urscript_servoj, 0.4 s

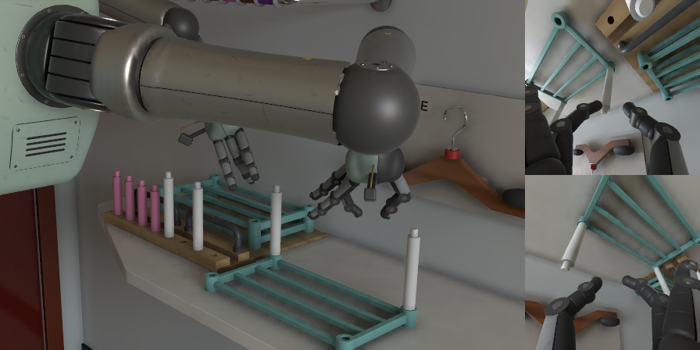R joints 77 72 -73 115 -68 -3 1, 545 -298 199, 36 30 -89, -64 77 0, 29, tips 0 -24 145, 23 96 135, 0 22 147, -23 96 135. L joints 108 30 -114 111 -48 -5 35, 556 20 193, 29 -35 -89, 72 70 -4, 30, tips 0 24 145, 23 -101 131, 0 -23 147, -23 -101 131. Torso joints 806. Base. Camera -412 -1058 593, 66 71 -27, 74 -68 2
servoj([1.3454, 1.2529, -1.2772, 2.0037, -1.1885, -0.0517, 0.0230]) # right
rq_move(197) # right
set_thumb([0.000, -0.024, 0.145]) # right
set_index([0.023, 0.096, 0.135]) # right
set_middle([0.000, 0.022, 0.147]) # right
set_ring([-0.023, 0.096, 0.135]) # right
servoj([1.8865, 0.5205, -1.9829, 1.9401, -0.8319, -0.0786, 0.6165]) # left
rq_move(195) # left
set_thumb([0.000, 0.024, 0.145]) # left
set_index([0.023, -0.101, 0.131]) # left
set_middle([0.000, -0.023, 0.147]) # left
set_ring([-0.023, -0.101, 0.131]) # left
set_torso([0.806])
set_base([0.000, 0.000, 0.0000])

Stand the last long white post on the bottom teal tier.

servoj([1.3844, 1.0772, -1.3212, 2.0509, -1.2044, -0.0562, 0.0148]) # right
rq_move(196) # right
set_index([0.023, 0.100, 0.131]) # right
set_ring([-0.023, 0.100, 0.131]) # right
servoj([1.9158, 0.7151, -2.0275, 2.0112, -0.7925, 0.0281, 0.2975]) # left
set_thumb([0.000, 0.025, 0.145]) # left
set_index([0.023, -0.102, 0.129]) # left
set_ring([-0.023, -0.102, 0.129]) # left
